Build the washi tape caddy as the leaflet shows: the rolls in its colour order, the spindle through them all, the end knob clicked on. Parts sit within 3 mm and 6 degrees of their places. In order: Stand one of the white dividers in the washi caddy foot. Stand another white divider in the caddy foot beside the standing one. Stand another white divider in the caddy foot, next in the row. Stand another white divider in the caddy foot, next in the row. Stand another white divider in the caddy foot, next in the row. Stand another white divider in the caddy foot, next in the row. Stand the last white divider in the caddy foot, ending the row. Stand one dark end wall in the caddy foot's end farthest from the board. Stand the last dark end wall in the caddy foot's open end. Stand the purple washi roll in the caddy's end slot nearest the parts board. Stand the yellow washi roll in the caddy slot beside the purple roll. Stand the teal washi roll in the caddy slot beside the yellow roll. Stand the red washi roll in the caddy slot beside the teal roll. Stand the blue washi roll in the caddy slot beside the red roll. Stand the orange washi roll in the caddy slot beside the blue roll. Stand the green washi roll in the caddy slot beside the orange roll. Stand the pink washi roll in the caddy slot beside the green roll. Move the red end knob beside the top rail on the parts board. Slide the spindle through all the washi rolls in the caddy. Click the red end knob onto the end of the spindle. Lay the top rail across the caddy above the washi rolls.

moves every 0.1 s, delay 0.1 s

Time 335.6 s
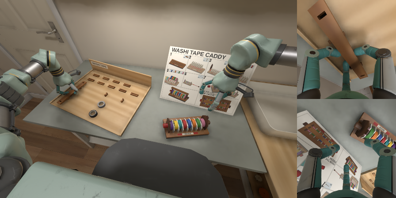C550 R573603337494600500400494493080t500472647i550529647m450529647e620532283 L375633377500600500592500460033t500528633i519488632m481487632e380567307 E512550

hold
R510498493 L501487499t500494497i498504498m502505498
R520497487 L504476497500501500500
R530495481 L519467492500504501500
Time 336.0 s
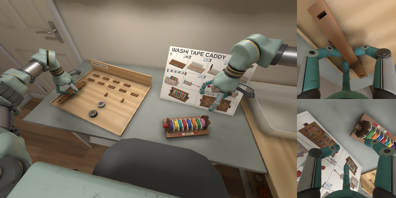C550 R574602336494600500400494493080t500472647i550529647m450529647e621532282 L375632377500600500592500460032t500527633i519488632m481488632e380567306 E512550

R535495477 L536466485500507501500
R537494476 L553472480500510500500
R537495476 L562480477499511500500e495498494
R535495477 L567487475499512500500e500503500
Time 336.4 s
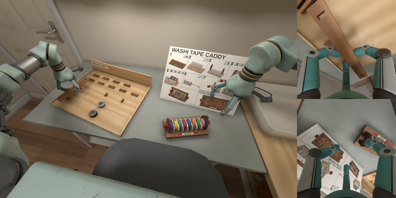C550 R585601330494600500400494493080t500472647i550529647m450529647e627532274 L386622374499600500588501453032t500527633i519488631m481488632e376563304 E512550

R531496480 L569490475499512500500
R522496486 L570490474500512500500
R512498491 L570491474500512500500
L570491474499513500500i500504499m501506498
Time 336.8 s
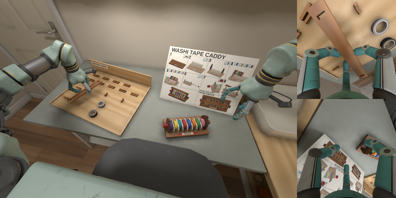C550 R594600325494600500400494493080t500472647i550529647m450529647e632532265 L408619366499600500581501442032t500527633i519488631m481488632e376563303 E512550

L569491474499513500500
L569491474499513500500
L569490474500513500500
L570491474500513500500e532508528
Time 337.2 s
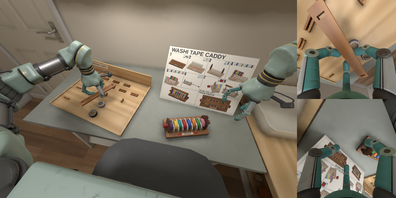C550 R595600324494600500400494493080t500472647i550529647m450529647e633532263 L430617358498600500572501431032t500528633i519488631m481488632e380564308 E512550

L570490474499513500500
L570491475499512500500
L569491475499512500500
L569491475500513500500
